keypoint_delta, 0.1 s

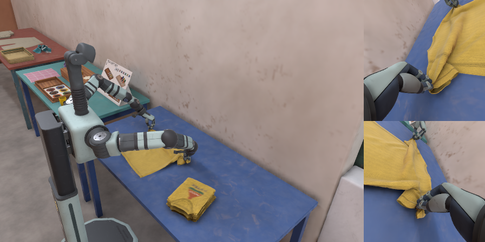R 38 1111 1429, -11 99 6, 2 -6 100, 0, tips 13 37 105, 19 45 106, 3 40 104, -10 38 102. L -202 1103 1767, 4 99 -12, -100 5 2, 0, tips 13 -33 106, 18 -43 106, 3 -40 104, -11 -38 102. Base. Camera 1151, 1 51 86, 100 -2 0

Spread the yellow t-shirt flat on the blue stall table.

R503498499499501495499500504t506542472i496472484m501489493r500501500 L504499510498499502498499498t506457471i496526485m502511493r500499500 B500500500
